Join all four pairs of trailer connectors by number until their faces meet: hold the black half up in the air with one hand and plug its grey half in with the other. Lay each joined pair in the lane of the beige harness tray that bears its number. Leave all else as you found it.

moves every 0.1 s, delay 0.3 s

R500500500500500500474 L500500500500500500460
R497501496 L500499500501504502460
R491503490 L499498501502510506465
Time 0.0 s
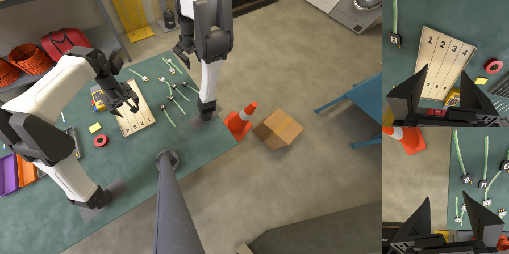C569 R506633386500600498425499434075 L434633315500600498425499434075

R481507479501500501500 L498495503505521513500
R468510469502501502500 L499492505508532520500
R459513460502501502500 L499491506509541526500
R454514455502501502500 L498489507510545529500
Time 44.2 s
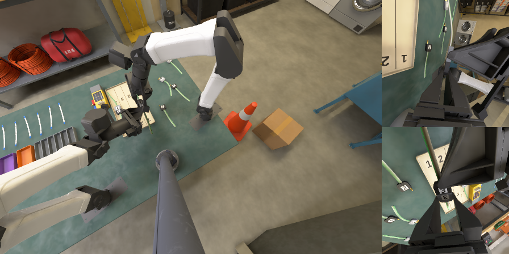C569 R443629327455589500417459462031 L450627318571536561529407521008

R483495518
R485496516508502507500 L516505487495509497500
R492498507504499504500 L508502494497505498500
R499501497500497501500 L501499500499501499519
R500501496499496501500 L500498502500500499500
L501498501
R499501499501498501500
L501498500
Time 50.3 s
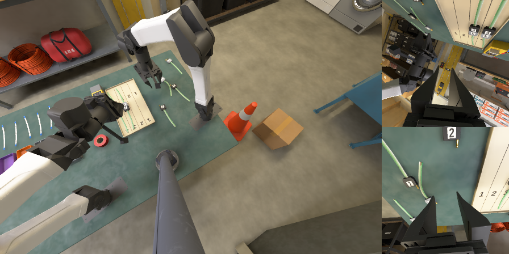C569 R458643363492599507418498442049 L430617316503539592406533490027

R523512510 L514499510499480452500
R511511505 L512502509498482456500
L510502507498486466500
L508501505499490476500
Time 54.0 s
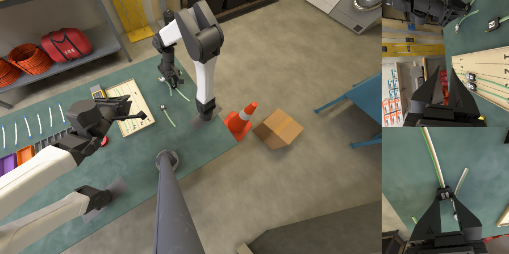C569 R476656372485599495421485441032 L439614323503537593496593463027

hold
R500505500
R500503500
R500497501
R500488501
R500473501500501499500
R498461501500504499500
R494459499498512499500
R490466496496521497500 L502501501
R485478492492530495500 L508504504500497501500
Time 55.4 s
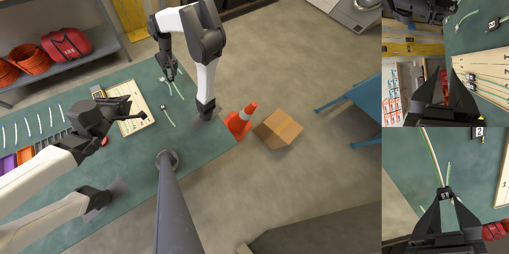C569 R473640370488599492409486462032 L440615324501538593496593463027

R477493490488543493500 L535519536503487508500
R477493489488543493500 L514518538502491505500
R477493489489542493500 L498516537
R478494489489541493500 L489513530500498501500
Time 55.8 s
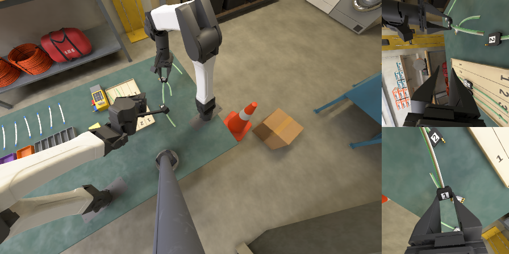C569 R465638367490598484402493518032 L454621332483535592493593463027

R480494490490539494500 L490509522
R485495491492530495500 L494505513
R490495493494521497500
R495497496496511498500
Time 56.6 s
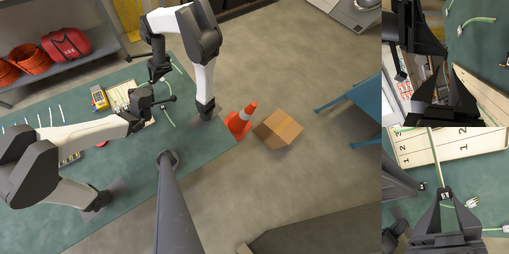C569 R452634361485595472451517585032 L454628348473533591492593464027

L499502506
L497503511500500501500
L496505518499499501500
L495506522
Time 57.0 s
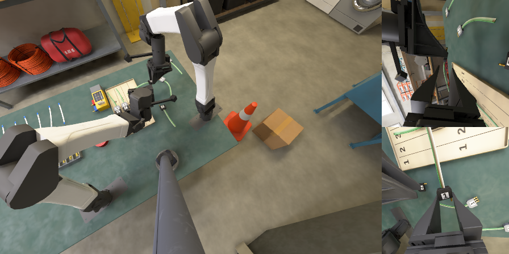C569 R452634361485595472452518586032 L454628348473533591492593464027

L494507523499499500500
L493508520
L495507516
L497505511
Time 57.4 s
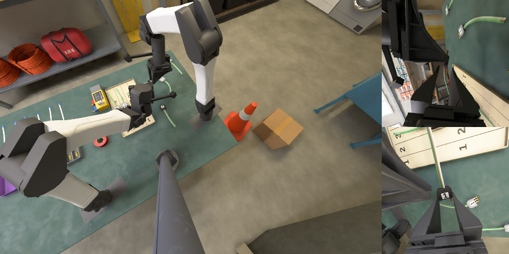C569 R452634361485595472452518586032 L452630355472533590492593463027

L499502507
L500501504
hold
L500501501500501500473
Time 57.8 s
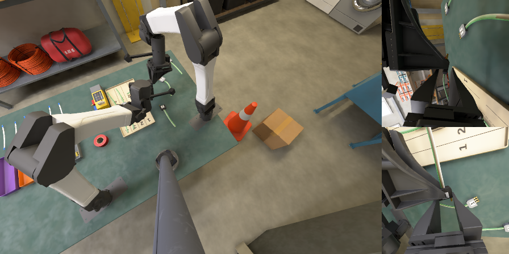C569 R452634361485595472452518586032 L450632359472534590492592462027

hold
hold
hold
L499501501500500500500
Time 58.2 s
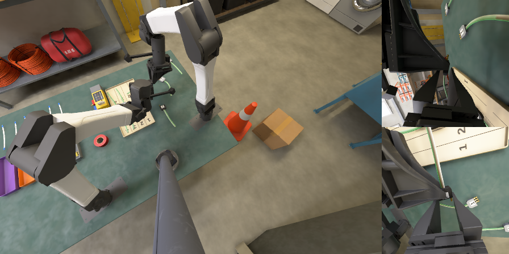C569 R452634361485595472452518586032 L450632360472534590492592463012

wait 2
R500499499500500501518
R502498500
R507496504
R512494510500498501500
R516492517503492501500
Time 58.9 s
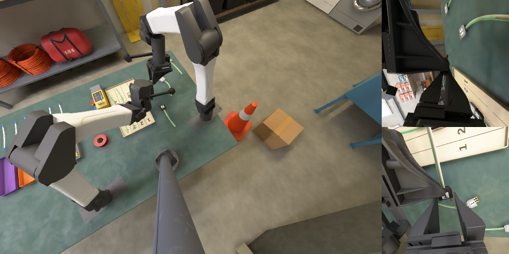C569 R452634361484595472452517586048 L450632360472534590492592462009

R516494520506483502500 L499501499500500499500
R511500518509473503500 L498502489501501496500
R507506516511465504500 L495502476502501492500
R503509514512460504500 L491500460504502488500
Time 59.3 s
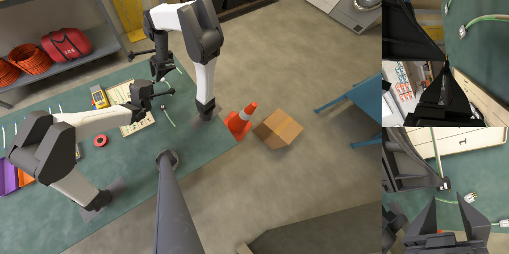C569 R457632365485595473446515583050 L450632360472534590492592463009

R503509515513459504500 L490496452506503484500
R501509514514458504500 L492494456506503485500
R500509514514457504500 L494495468504503488500
R499510514514457504500 L497496483
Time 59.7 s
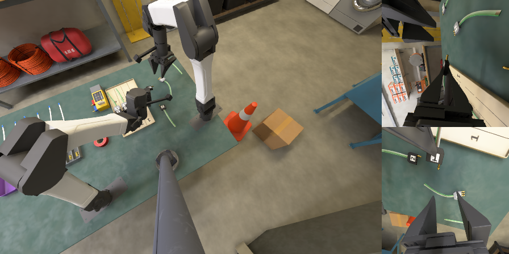C569 R459634371491598481414502552050 L449634349478535591501593464009

R499510515514458504500
R499509515514458505500 L500498498501500499500
R499510514514457504500 L500497499
R500511512514457504500
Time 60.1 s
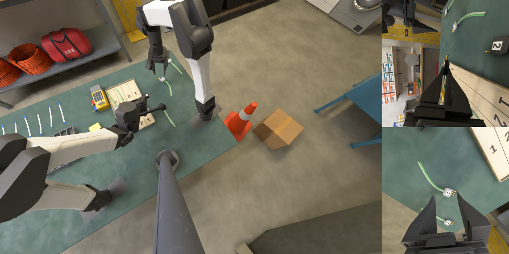C569 R460638376492600495400492498050 L447633339485534593511594468009

R499510512513459504500
R499512510512466504500
R499514509510473503500
R499514505506483502500
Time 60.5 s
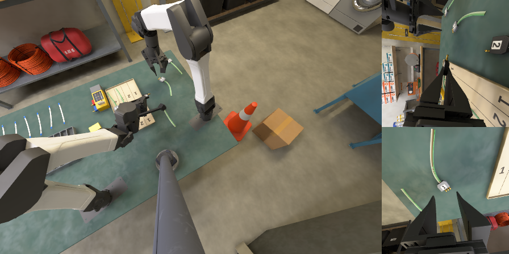C569 R459642381486599506417491445050 L447633338485534593511594468009

R499512503503491501500
R499508500
hold
hold
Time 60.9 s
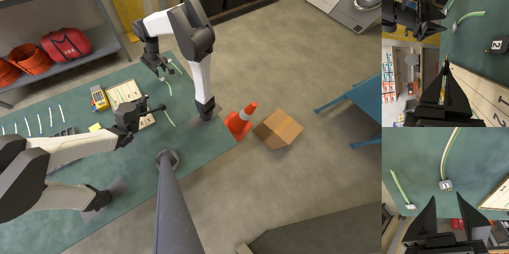C569 R459647384480597511438496421050 L447633338485534593511594468009

hold
R499505499
R499510498
R499517497499498500500
R498522496
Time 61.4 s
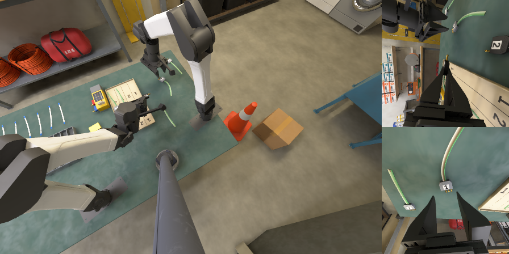C569 R459648384479597511439496421050 L447633338485534593511594468009

R498523497499498500500
R499520497
R500514499
R500509499500499500500
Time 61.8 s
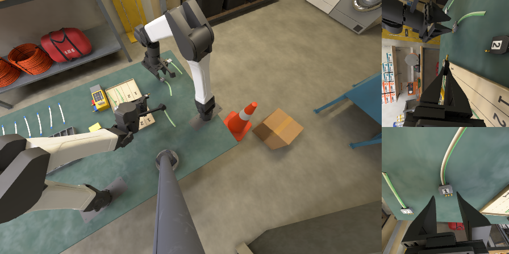C569 R459652383479597511440496420050 L447633338485534593511594468009

R499506499
R500506499500499500460
R499506499500499500460
R500507499499499500462
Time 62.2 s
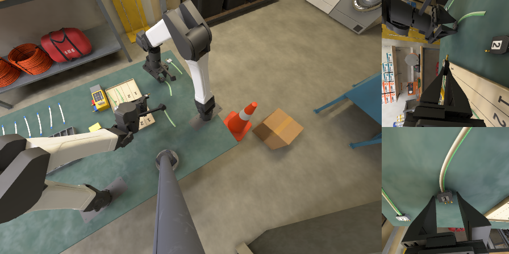C569 R459657383479597510441496419050 L447633338485534593511594468009

hold
hold
hold
hold
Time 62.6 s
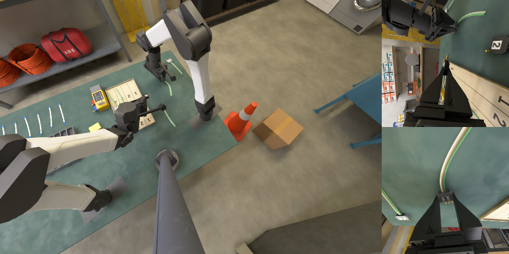C569 R459657383478597511441496419031 L447633338485534593511594468009

hold
R500499498
R500489498
R501473496499498500500
R499459494499495502500
R500456486497487504500
R502464475494478505500
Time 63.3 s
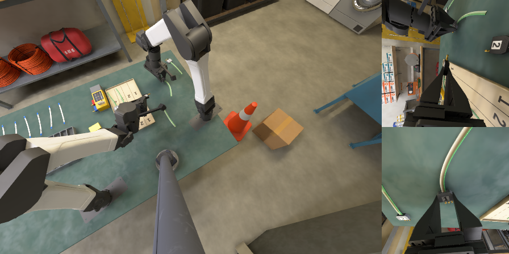C569 R459656382480597509441496419031 L447633338485534593511594468009

R506478461490468505500
R508486452487461506500
R510490447486457507500
R510491446486457507500
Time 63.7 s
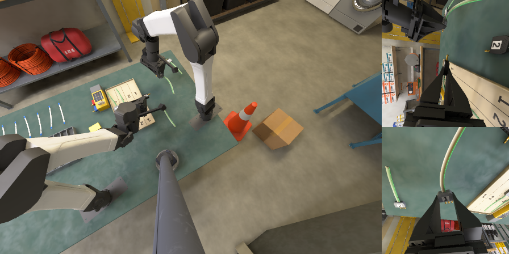C569 R460642376475597499459489410031 L447633338485534593511594468009

R507491450487461506500
R502491456489467505500
R494493466492478504500
R486494476496487503500
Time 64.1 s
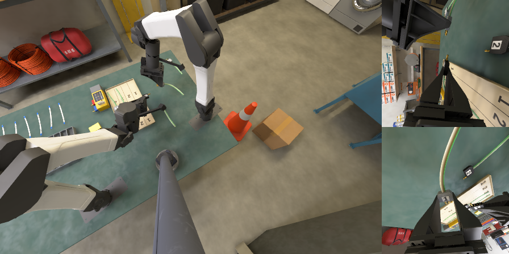C569 R464639356477592468512470405031 L447633338485534593511594468009

R483497486
R486499491
R492500495
hold
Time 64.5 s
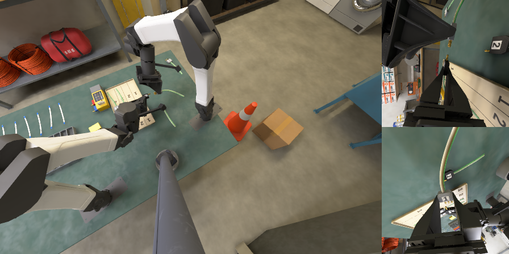C569 R461636345483588455538463415031 L447633338485534593511594468009

hold
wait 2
R495499498499499500500
R492499496499499499500
R492499496499499499500
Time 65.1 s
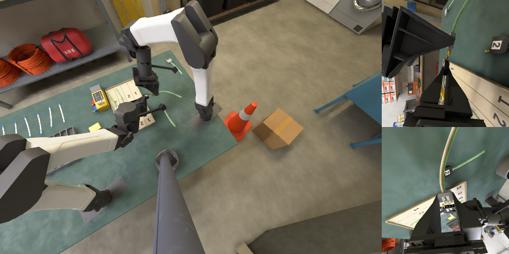C569 R459636343484588454539463415031 L447633338485534593511594468009

R494498497
R497498498499500499500
hold
hold
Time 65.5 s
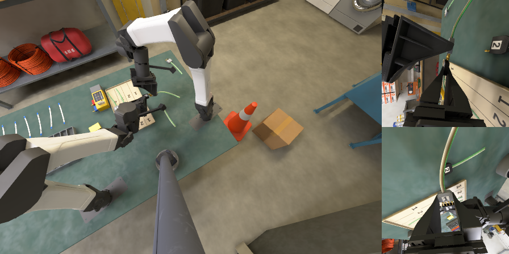C569 R457636342485587454540462416031 L447633338485534593511594468009

hold
R498500498499500500500
R497501497499499501500
R496500497
R494500497499500501500 L501497500
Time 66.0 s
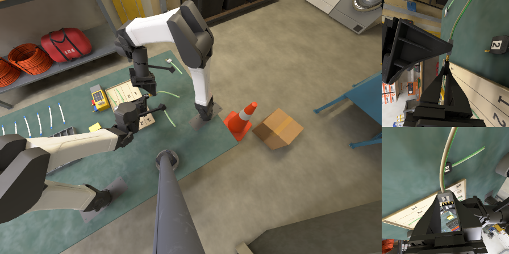C569 R456636342486587454540462416031 L447633338485534593511594468009

R488499496498500504500 L508495500502503498500
R482498495498500507500 L513493500502506496500
R482497495498499507500 L514492500
R483497495498499507500
